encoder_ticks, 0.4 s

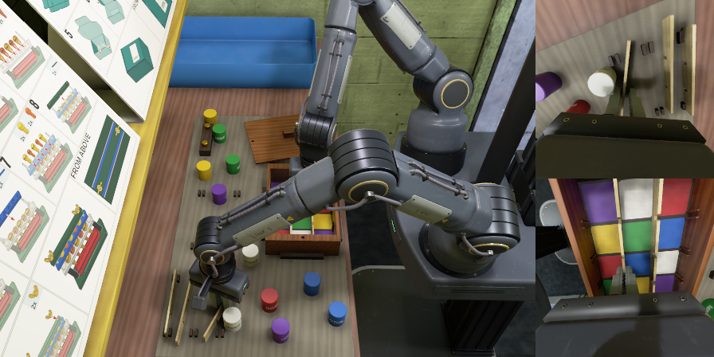R joints -13 46 19 115 -49 43 -19, 367 -27 50, 0 0 -100, 100 1 0, 3. L joints -2 51 -14 78 -12 50 68, 563 264 42, 0 0 -100, 92 -39 0, 15. Torso joints 510. Base. Camera 453 840 1050, 2 -68 -73, -100 -2 0
1897,2569,2266,3353,1488,2538,1829,3,2029,2623,1893,2937,1909,2621,2822,15,510,0,0,2048

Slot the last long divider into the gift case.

1898,2570,2266,3354,1488,2538,1829,41,2028,2623,1893,2936,1910,2622,2822,0,510,0,0,2048
